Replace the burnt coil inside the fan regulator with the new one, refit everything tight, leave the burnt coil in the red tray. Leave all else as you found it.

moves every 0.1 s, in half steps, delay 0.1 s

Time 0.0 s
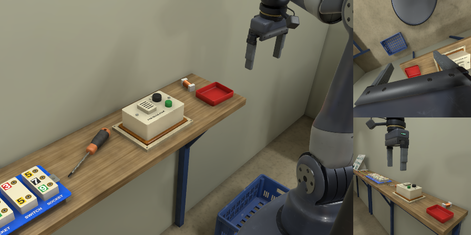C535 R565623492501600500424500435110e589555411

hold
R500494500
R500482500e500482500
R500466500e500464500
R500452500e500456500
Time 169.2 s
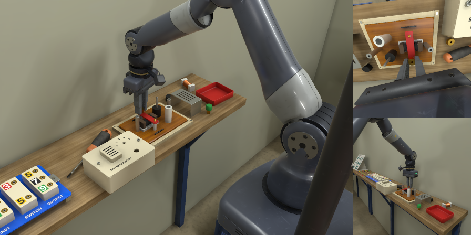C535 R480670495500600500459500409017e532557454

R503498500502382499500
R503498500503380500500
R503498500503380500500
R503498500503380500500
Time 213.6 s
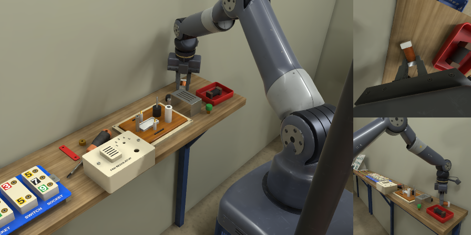C535 R513681549500600505600500490023e545574484

R499462493500508500500
R495450484502528499500
R492452473502550499500
R487452464500566500500
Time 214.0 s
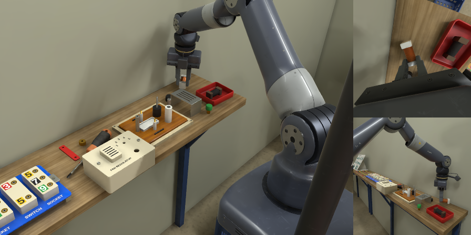C535 R512674548501600505598500481023e545571481

R488454461501576502500
R487462457502582499500
R487472457500582497500
R484482457500582500500
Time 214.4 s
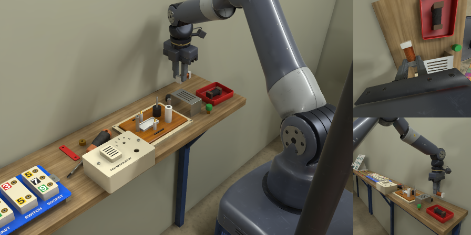C535 R509665540505600505574500433023e545564474

R485486456500582500500
R485488456499582498500
R485486456499584498500
R485488456499582498500
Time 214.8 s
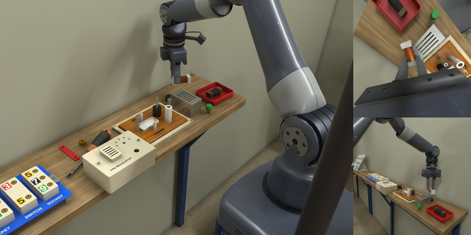C535 R506662532507600502529500404023e543560469

R485488456499582498500
R484486457499582498500
R484486457499582498500
R485488456499584498500
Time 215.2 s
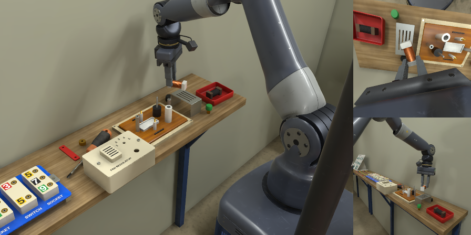C535 R502660521509600497462500408023e542558466

R484488457498582501500
R483486455498582501500
R483486455497582500500
R484486457497582500500
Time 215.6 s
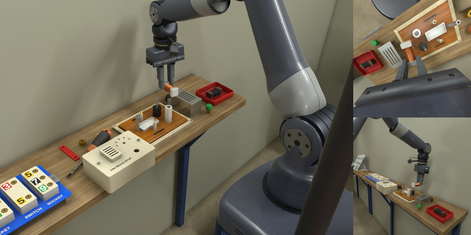C535 R498657512505600492415500448023e542555461

R484488457497582500500
R484490460496580501500
R482496461496578501500
R487506467498566501500
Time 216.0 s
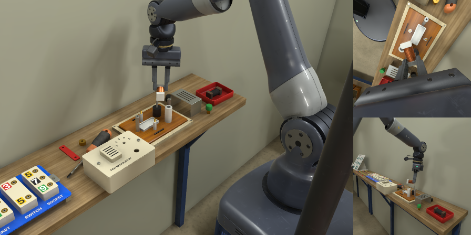C535 R494655503500599488400500505023e543552457

R489520473498554501500
R490544475498548501500
R490562477498546501500
R494560482498538501500
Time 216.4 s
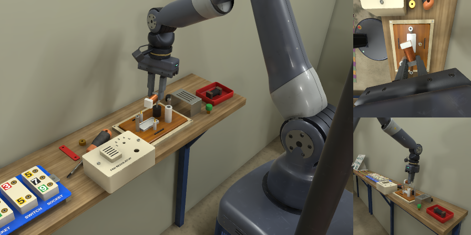C535 R491658497494599489410500543023e542551455

R496544488500528500500
R498524491500516500500
R501512494500508500500
R500504497500504500500
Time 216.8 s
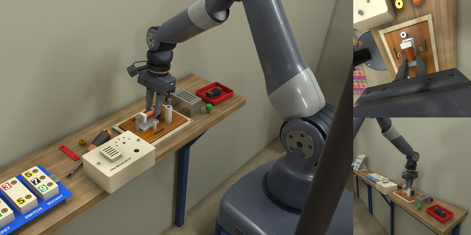C535 R489670494492599490424500565023e539554456

R500502500
hold
hold
hold
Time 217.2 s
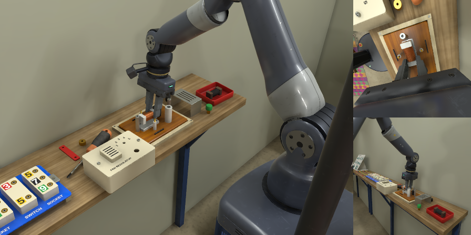C535 R489671494492599490425500567023e538554457

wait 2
R502504499
R502510499498502501500
R502512499
R503510500
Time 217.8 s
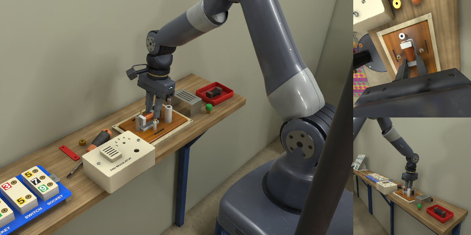C535 R489672493491599490426500567023e538555457

R503508500
R504506502
R505508503
R508510507
